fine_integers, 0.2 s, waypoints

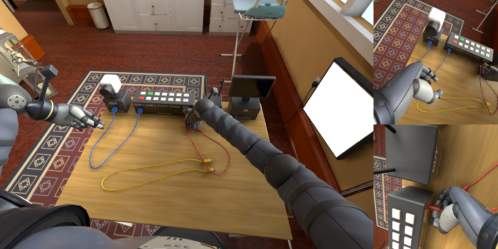R 637 117 793, 42 79 -44, 2 -50 -87, 3, tips 17 33 106, 18 60 108, 7 43 73, -10 40 63, -22 40 57. L 402 357 963, 3 -73 -68, -63 -54 56, 13, tips 15 -27 124, 15 -67 125, 6 -44 74, -10 -40 66, -21 -39 59. Base. Head 12 53. Camera 141 -14 1408, 58 15 -80, 21 -98 -2
63728,11735,79324,-20457,2390,-4696,333,1689,3323,10608,1826,5984,10776,655,4328,7251,-977,4000,6343,-2160,3957,5660,40196,35748,96266,22179,-7679,3820,1336,1520,-2685,12407,1542,-6657,12510,626,-4384,7392,-973,-3999,6632,-2100,-3918,5914,0,0,0,2159,9264

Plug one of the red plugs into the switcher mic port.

63553,11519,79476,-20451,2390,-4698,929,1835,2781,10708,1724,6474,10776,654,4359,7446,-978,4067,6519,-2133,3954,5828,40254,35716,96256,22176,-7688,3801,1352,1540,-2734,12395,1498,-6692,12501,613,-4396,7352,-977,-4001,6659,-2122,-3961,5881,2,0,0,2155,9262
